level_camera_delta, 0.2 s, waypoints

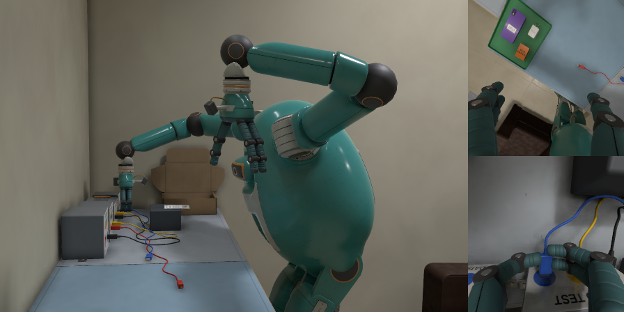R -402 427 1996, 4 99 -10, 20 -10 -97, 8, tips 0 -14 128, 12 9 129, -12 13 131. L 5 132 1144, 0 100 0, -63 0 77, 126, tips 0 75 145, 12 -74 147, -12 -74 147. Base. Camera 1224, 0 10 99, 100 -1 0

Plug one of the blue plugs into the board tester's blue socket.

R492500499500500500492t500522484i500483489m500479486 L500500500 B500500500
